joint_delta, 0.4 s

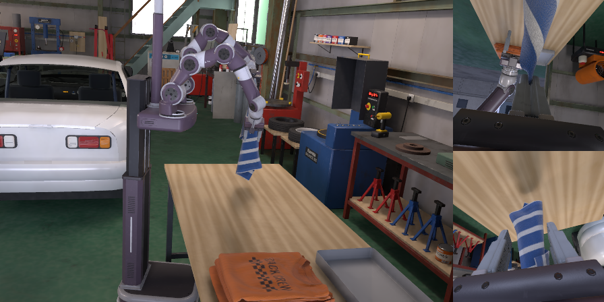R joints 3 29 27 93 46 44 -135, 451 -99 1156, -3 51 -86, -100 -7 -1, 57. L joints 15 7 19 102 -124 -68 59, 448 112 1371, 18 -75 -64, 97 24 0, 4. Torso joints 944. Base. Camera 368 -2161 1654, -2 96 -27, 100 4 7

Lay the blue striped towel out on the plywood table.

R504511508489533523465500 L490570479420441405462498 B500500500
